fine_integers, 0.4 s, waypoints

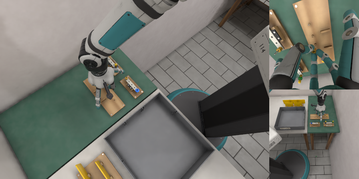R 671 -34 838, 0 0 -100, 87 -49 0, 9, tips 0 -12 146, 99 -32 140, 8 10 146, -8 11 146, -99 -32 140. Camera 560 228 1458, -3 -37 -93, -100 -1 4
67071,-3375,83799,27106,15847,-71,896,0,-1188,14644,9923,-3225,13969,751,1004,14648,-768,1053,14632,-9915,-3243,13976

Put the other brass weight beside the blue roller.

59006,-2763,86501,28173,13825,-68,0,0,-504,14285,9068,-2931,14456,429,515,14372,-433,598,14350,-9259,-3042,14381
